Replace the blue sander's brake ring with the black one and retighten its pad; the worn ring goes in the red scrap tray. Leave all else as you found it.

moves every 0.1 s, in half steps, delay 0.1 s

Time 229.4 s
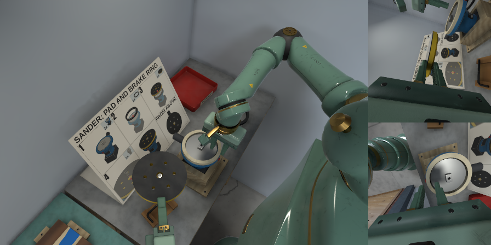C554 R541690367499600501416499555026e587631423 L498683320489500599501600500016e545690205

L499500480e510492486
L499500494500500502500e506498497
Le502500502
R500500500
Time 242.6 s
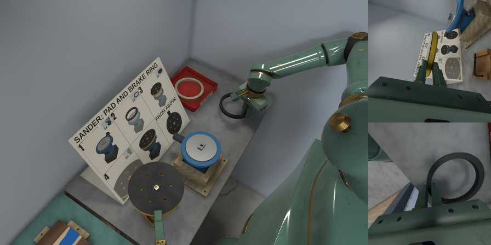C554 R576715424499600500440499580010e642630421 L498683316489500599500600500016e546689203

R460414434500498498500
R452420421500494498500
R444428410500490500500
R441436405498486500500
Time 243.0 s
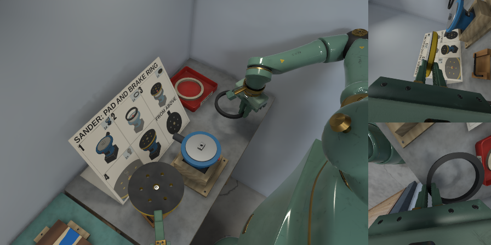C554 R566697408500600501437499577010e635629424 L497683316489500599500600500016e546689203

R438444401498484500500e406500522
R435452398498484500500e385494518
R435466396498482500500
R437480395498480500500
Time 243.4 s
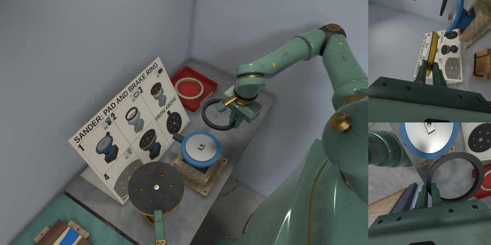C554 R553687387500600501427499569010e612629427 L497683316489500599500600500016e546689203

R440504403498478500500
R449526416498478500500
R465534441498482500500
R482530469498486502500
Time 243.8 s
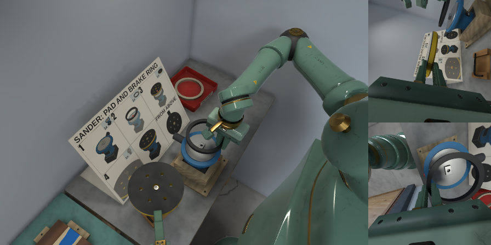C554 R542691369500600500418500557010e589633424 L497684316489500599500600500016e546689203

R494520487
hold
hold
hold
hold
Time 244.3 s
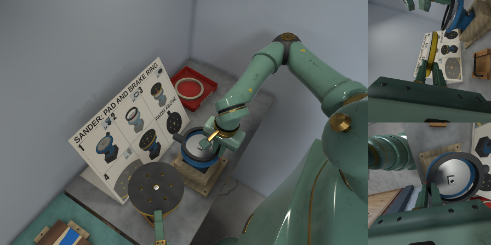C554 R541693368499600500416500554010e588635423 L497683316489500599500600500016e546689203

hold
R500502500
R500508500
R500512500
R500514500
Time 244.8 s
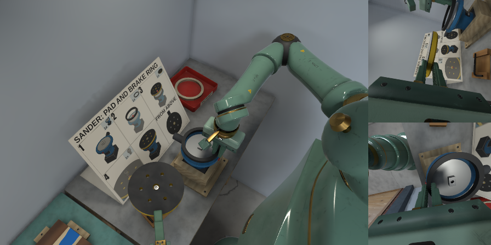C554 R541695368500600500416500555010e588636423 L497683316489500599500600500016e546689203

R500514500
R500512500
R500508500
R500506500500500500510
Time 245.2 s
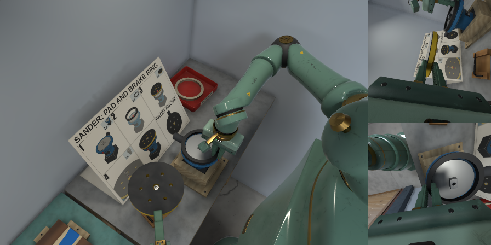C554 R541698368500600500416500554010e588637423 L497683316489500599500600500016e546689203

hold
hold
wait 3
R502492500 L503498516
R500480500 L508498535502502500500
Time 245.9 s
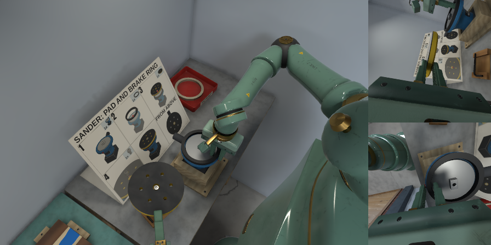C554 R541698368500600500416500554020e588637423 L497684316489500599500600500016e545689203

R495458507500506500500 L517496562502506502500e478528549
R490440514500512500500 L527494585502510502500e478536571
R477426530500518500500 L544494598505512503500e489538585
R464418547500526500494 L558496601505512503500e503536589
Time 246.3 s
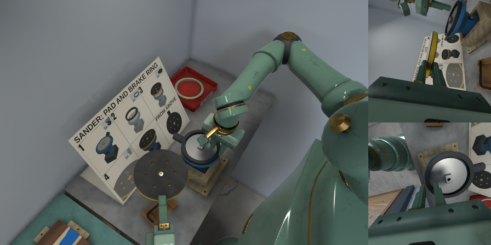C554 R539688370499600500420500559020e588631424 L502683331494498600499600502016e541696217

R452424563500530498500 L571502593505512503500e519530584
R446436572502532498484 L580510584502514502500e527522572
R445458570502532500500 L583520569502512502500e532512555
R450480564502530500500 L580526553502510502500e533506539
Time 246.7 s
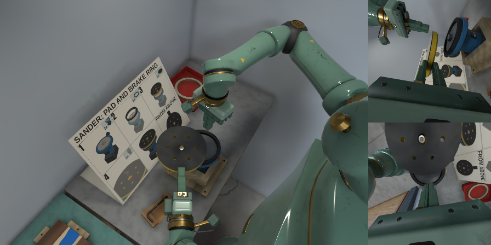C554 R529673384500600500435500576000e588623424 L517685351504496600497600504016e546701233

R465498545502522500500 L563526534502506502500
R478508526500514502500 L542520519502504502500
R490508512 L521510506
L506502501
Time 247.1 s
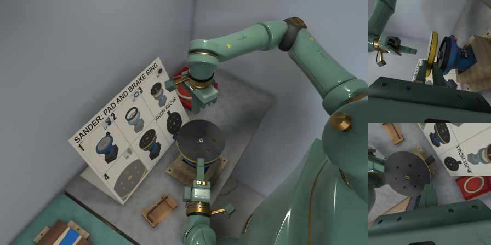C554 R522672392500600500447500585000e587623423 L529690358508495600496600506016e550702236

R502500498502500500500
R502500498
hold
hold
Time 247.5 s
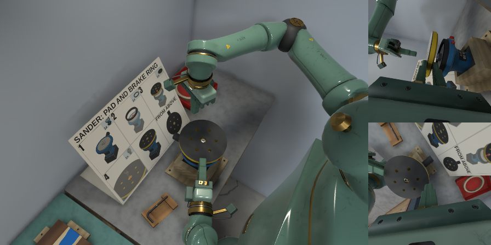C554 R522672392500600500447500585000e587623423 L529690358508495600496600505016e550702236

L500504500
L500512498
L500516498
L502518498
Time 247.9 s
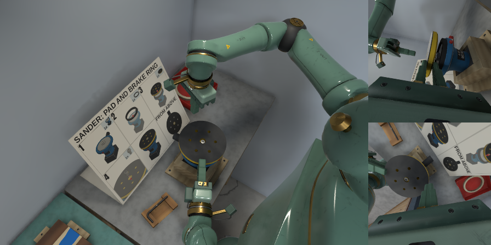C554 R522672393500600500447500585000e587623423 L529692358508495600496600506016e549701235

L502516500
L500514500500500500500
L500510500
L500506500
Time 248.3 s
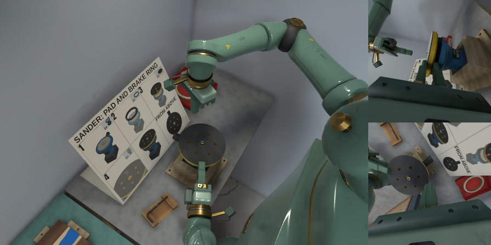C554 R522672393500600500447500585000e587623423 L529695358508495600497600506016e549701235

L500504502498500500500
L499502504
L499502506
L499502506498500498500
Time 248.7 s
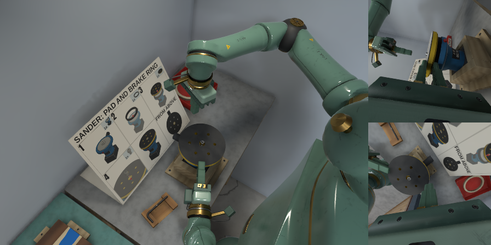C554 R522672392500600500447500585000e587623423 L528695358508495600497600505016e549702235

L501502504494500499500
L500500502492500499500
L500500500491500497500
L498500500
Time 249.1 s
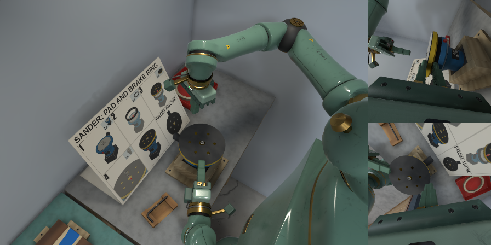C554 R522672392500600500447500585000e587623423 L528695359508500600498600500016e549702236

hold
L500500500498498500500
hold
hold
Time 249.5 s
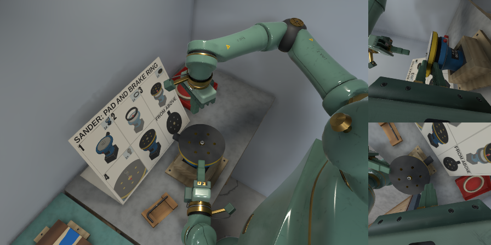C554 R522672392500600500447500585000e587623423 L529695359508502600498600498016e550702237

L498500500500500500510
L498500500500500500506
hold
hold
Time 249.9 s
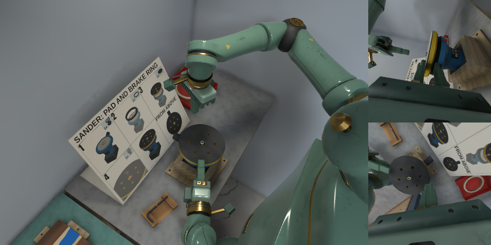C554 R522672393500600500447500585000e587623423 L528696359508502600498600498022e550702237

L502500498500500500478
L501498494
L500498488500500500506
L499496482495502507500
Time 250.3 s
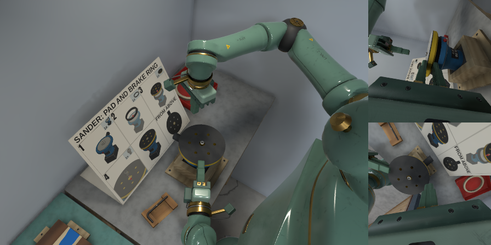C554 R522673393500600500447500585000e587623423 L528695358508502600498600498020e550702236

L500492476489508516500
L495488483479514530500
L490488492471520542500
L485494497466526547500e424498528
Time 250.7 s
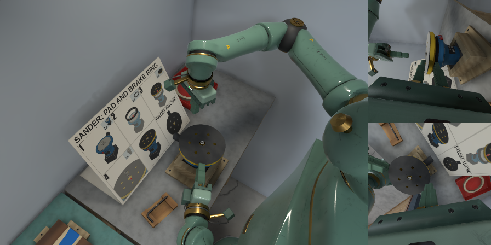C554 R522672392500600500447500585000e587623423 L527694354515519597477596485022e543701235

L481500497464530549500
L475504496466534551500
L471508495466538549500
L466512494467542544500
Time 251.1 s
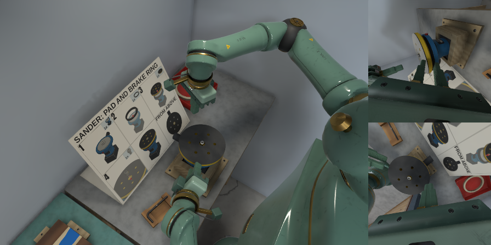C554 R522672392500600500447500585000e587623423 L521694353524550583440575473022e520697242

L462516492467546542497e389446548
L460520491468550540500
L460522491470554536500
L459524489469556532500
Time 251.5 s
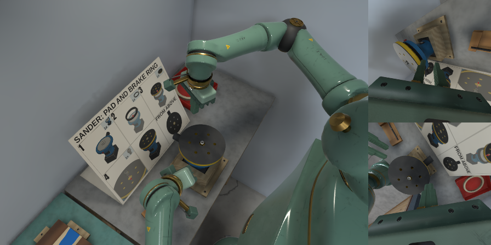C554 R522672393500600500447500585000e587623423 L512699351531575558413548486018e499685252

L459526489471558530500
L459530489472560525500e462448559
L461532487471560521500e475452563
L465534486473560517500e483454566
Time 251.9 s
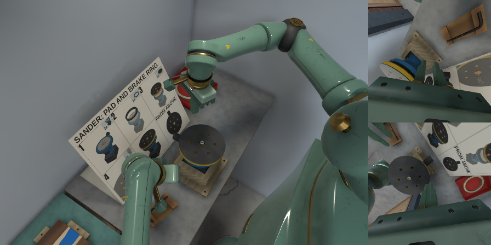C554 R522672393500600500447500585000e587623423 L504704349535589530406532514019e490675261

L465536486472562513500e494458568
L469538483471562507500
L475540482472562503500
L481544483476556500500
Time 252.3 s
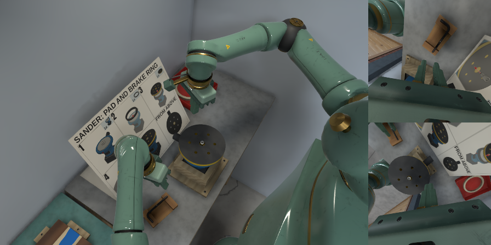C554 R522672393500600500447500585000e587623423 L496713345534593489422534553019e490665280

L487548484480546500500
L494542487486532500500
L496532490492518501500
L499518494
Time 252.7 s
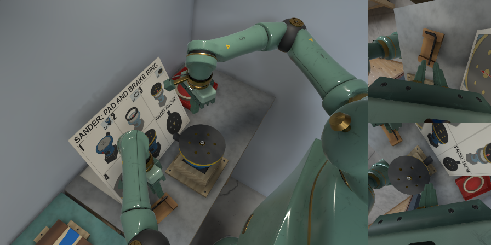C554 R522672393500600500447500585000e587623423 L494722342530591470438542566019e495664289

hold
hold
hold
hold
L504506497
